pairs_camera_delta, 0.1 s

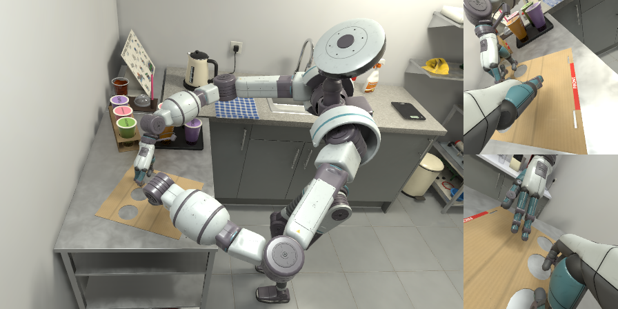R -383 115 1435, -15 80 59, -25 54 -80, 23, tips 24 28 133, 25 88 135, 8 54 93. L -269 249 1265, -8 88 47, 31 47 -83, 32, tips 72 -128 92, 37 -174 124, 6 -187 129. Base. Camera 1978, 14 -76 -63

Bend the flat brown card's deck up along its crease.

R: position x=+0 y=+1 z=+2 grip=+1 thumb thumb_x=+0 thumb_y=+0 thumb_z=+0 index index_x=+0 index_y=+0 index_z=+0 middle middle_x=+0 middle_y=-1 middle_z=+0 | L: position x=+0 y=+1 z=+1 rotation rx=+0.1 ry=+0.0 rz=-0.1 grip=+1 thumb thumb_x=+0 thumb_y=+0 thumb_z=+0 index index_x=+0 index_y=-3 index_z=-5 middle middle_x=+0 middle_y=-3 middle_z=-4
